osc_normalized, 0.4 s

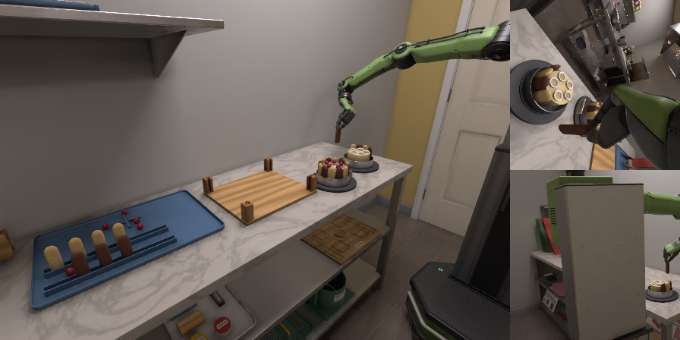R 284 -654 1006, 56 -12 -82, 21 98 0, 0, tips 15 36 124, 16 56 125, 6 45 63, -10 43 55. Base. Camera 1339 159 1323, -51 -76 -39, -82 57 -3

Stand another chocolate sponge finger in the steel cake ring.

[0.000, 0.000, 0.000, 0.000, 0.000, 0.000, 1.00, 0.000, 0.000, 0.000, 0.000, 0.000, 0.000, 0.000, 0.000, 0.000, 0.000, 0.000, 0.000, -0.239, 0.001, -0.008]
